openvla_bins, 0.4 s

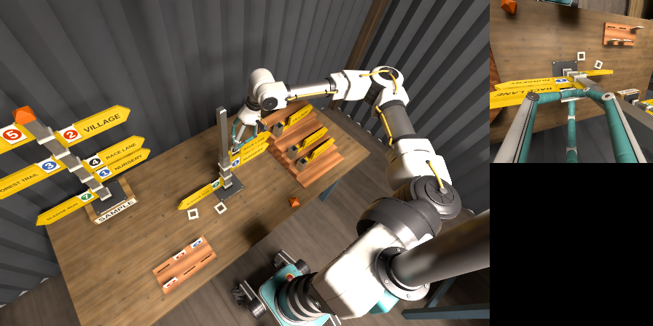R -32 -67 1008, -30 64 71, -95 -10 -31, 0, tips 0 -4 199, 5 3 199, -8 5 199. Base. Camera 1104, 3 -53 -84

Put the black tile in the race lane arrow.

128 133 135 128 128 128 7 128 128 128 128 128 128 128 128 128 128 128 128
